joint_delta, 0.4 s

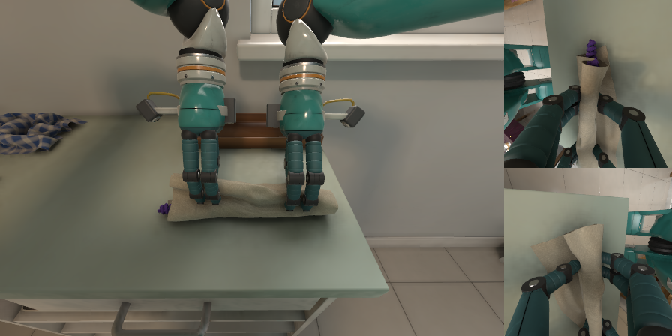R joints 78 31 -81 76 106 -90 -121, 375 -66 827, -51 1 -86, -86 2 51, 23, tips 0 -20 144, 12 20 146, -12 20 146. L joints 97 31 -109 80 -52 71 51, 374 64 835, -47 1 -89, 89 -1 -47, 0, tips 0 11 145, 12 -1 147, -12 -4 146. Torso joints 486. Base. Head 0 42. Camera 192 0 1049, 74 0 -67, 0 -100 0

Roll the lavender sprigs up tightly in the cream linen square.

R497441509352554413421499t500500500i500500500m500500500 L462458517378549598431500t500495498i500505498m500504499 B500500500
